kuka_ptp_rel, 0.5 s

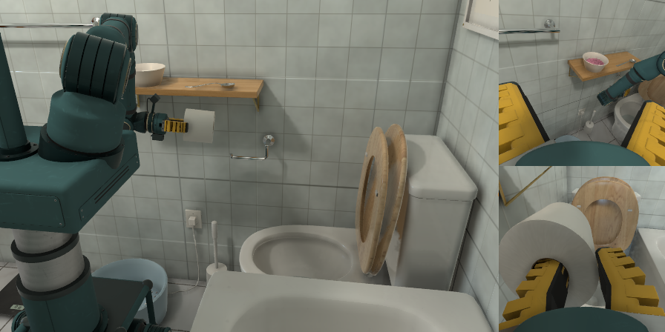R joints -19 87 -12 77 99 -93 149, 580 -175 874, 16 -98 -12, -97 -18 18, 28. L joints 41 -16 -18 138 70 72 43, 336 351 1254, 83 -52 -21, -53 -84 0, 87. Torso joints 175. Camera -685 -594 1327, 90 14 -42, 15 -99 -1

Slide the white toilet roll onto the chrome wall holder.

R: PTP_REL {A1 0.54, A2 -0.20, A3 0.81, A4 0.09, A5 -0.72, A6 -0.63, A7 0.10}
R: GRIP(5.1)
L: PTP_REL {A1 0.02, A2 -0.10, A3 0.06, A4 0.00, A5 -0.02, A6 -0.01, A7 0.11}
SET_torso({t1 -34.1})
